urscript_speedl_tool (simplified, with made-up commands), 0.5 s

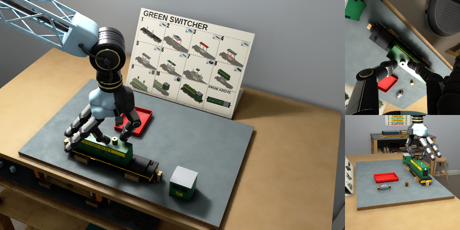R -127 727 724, 0 100 0, -96 0 -26, 24, tips 0 -25 176, 30 125 156, 0 23 178, -30 122 159. Camera 857, 3 66 75, 100 -5 0

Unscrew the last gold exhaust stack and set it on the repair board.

speedl(in_tool([0.002, 0.002, 0.002, 0.00, 0.00, -0.02]), a=5)
rq_move(230)
set_thumb([0.000, 0.009, 0.001])
set_index([0.000, 0.000, 0.000])
set_middle([0.000, -0.011, 0.001])
set_ring([0.000, 0.000, 0.000])
